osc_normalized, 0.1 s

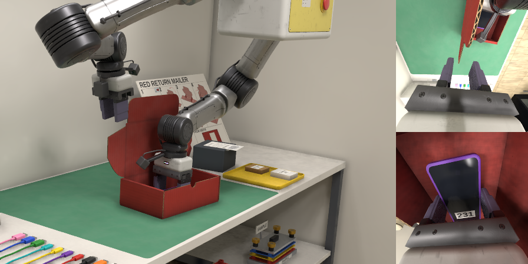R 231 80 31, 1 0 -100, 99 -13 1, 70. L 323 217 246, -3 -17 -99, -99 12 1, 34. Camera -702 1506 546, 51 -84 -20, -85 -53 7

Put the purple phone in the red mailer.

[-0.002, 0.002, -0.024, 0.000, 0.000, 0.000, -0.42, 0.000, 0.000, 0.000, 0.000, 0.000, 0.000, 0.27]
